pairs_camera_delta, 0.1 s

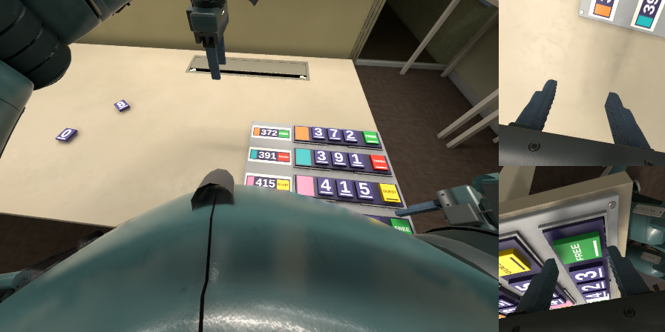R 347 137 388, -47 43 77, -11 84 -53, 58. L -76 -248 441, 0 53 85, -12 84 -53, 58. Base. Head -8 58. Camera 447, 0 -53 -85

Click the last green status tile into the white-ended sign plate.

R: position x=-1 y=+0 z=+0 rotation rx=+0.0 ry=-0.1 rz=+0.0 grip=-40 | L: position x=+0 y=+0 z=+0 | base forward=+0 left=+0 turn_left=+0.0
